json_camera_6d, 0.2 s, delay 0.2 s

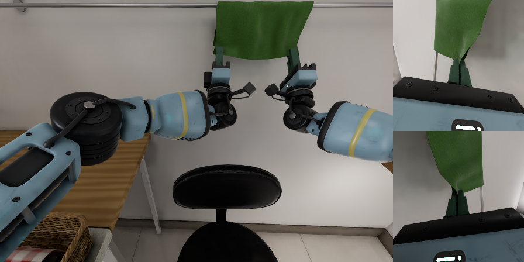R 289 -231 527, 3 -96 27, -3 -27 -96, 2. L 70 -240 534, 3 -97 26, 3 26 97, 2. Base. Head 10 35. Camera 1392, 0 -82 -57
{"right": {"position": [0.289, -0.231, 0.527], "rotation": [-0.999, -0.017, 0.034, -0.028, -0.273, -0.962], "gripper": 0.002}, "left": {"position": [0.070, -0.240, 0.534], "rotation": [0.999, 0.022, -0.034, 0.027, 0.257, 0.966], "gripper": 0.002}, "base": [0.000, 0.000, 0.000], "head": [0.173, 0.610]}

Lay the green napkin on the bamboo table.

{"right": {"position": [0.288, -0.224, 0.478], "rotation": [-0.999, -0.020, 0.033, -0.021, -0.411, -0.911], "gripper": 0.000}, "left": {"position": [0.067, -0.234, 0.487], "rotation": [0.999, 0.019, -0.037, 0.027, 0.385, 0.923], "gripper": 0.000}, "base": [0.000, 0.000, 0.000], "head": [0.172, 0.607]}
